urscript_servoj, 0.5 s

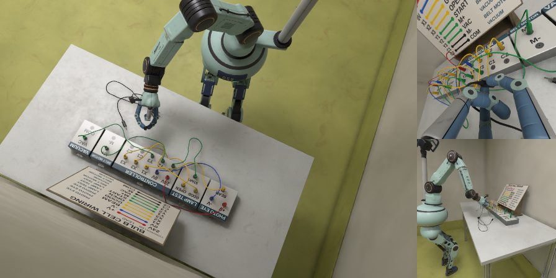R joints 57 35 120 112 54 9, 413 -363 136, 85 -3 -53, -52 -27 -81, 17, tips 0 27 99, 10 2 142, -12 2 142. Torso joints 269. Base. Camera 889 -211 1531, -31 8 -95, -9 99 11
servoj([0.9933, 0.6079, 2.0997, 1.9579, 0.9459, 0.1510])
rq_move(225)
set_thumb([0.000, 0.027, 0.099])
set_index([0.010, 0.002, 0.142])
set_middle([-0.012, 0.002, 0.142])
set_torso([0.269])
set_base([0.000, 0.000, 0.0000])

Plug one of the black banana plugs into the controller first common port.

servoj([0.9506, 0.6350, 2.0855, 2.0457, 0.9688, 0.4060])
rq_move(251)
set_thumb([0.000, 0.028, 0.100])
set_index([-0.003, 0.000, 0.135])
set_middle([0.002, 0.000, 0.135])
